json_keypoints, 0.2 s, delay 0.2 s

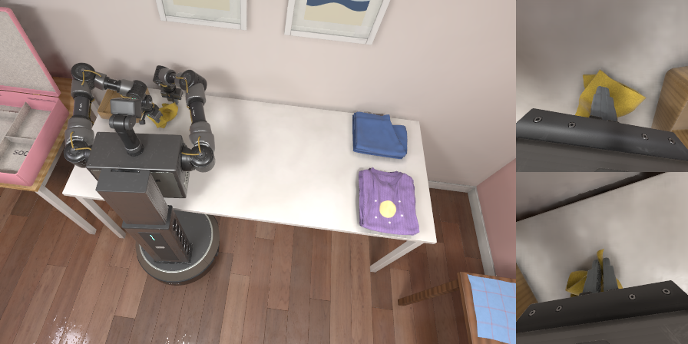R 624 -14 838, 17 -2 -99, -14 -99 0, 6. L 482 68 842, 18 -10 -98, 50 86 0, 0. Base. Camera -659 -468 2344, 48 -2 -88, 2 -100 4
{"right": {"points": [603.8, -11.2, 956.6, 626.0, -0.6, 838.4, 622.4, -26.8, 838.3]}, "left": {"points": [460.3, 80.0, 959.9, 486.7, 76.5, 842.5, 476.7, 59.2, 842.4]}, "base": [0.0, 0.0, 0.000]}

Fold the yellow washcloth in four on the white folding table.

{"right": {"points": [603.8, -10.8, 958.1, 625.8, -0.1, 839.9, 622.1, -26.7, 839.8]}, "left": {"points": [460.5, 79.4, 961.9, 486.8, 75.8, 844.5, 476.8, 58.5, 844.4]}}
